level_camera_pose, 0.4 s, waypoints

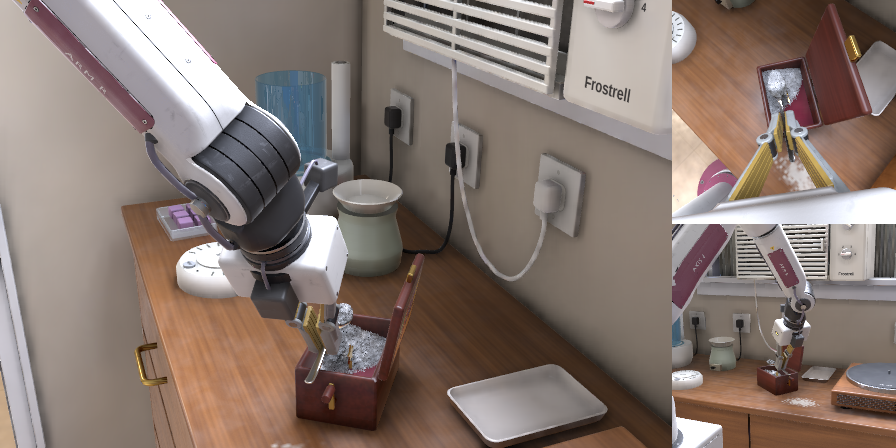R -15 426 694, 21 85 49, 95 -7 -30, 6. Camera 527, 0 40 92, 100 0 0
R496607424521585549595493470006

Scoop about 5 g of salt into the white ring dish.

R496601404523589539591495458004
